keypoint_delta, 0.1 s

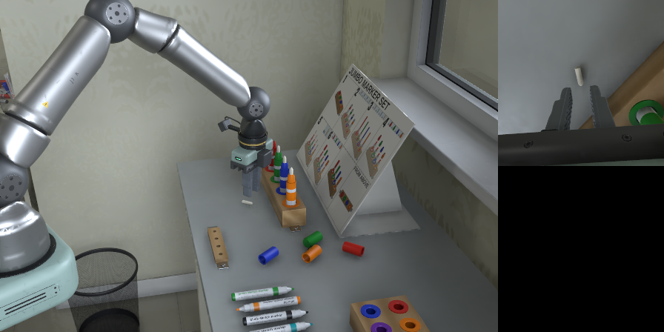R -11 716 1277, -4 100 3, 57 0 82, 22. Base. Camera 763, -1 46 89, 100 2 0

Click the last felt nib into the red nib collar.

R501503500502499497495499501 B500500500
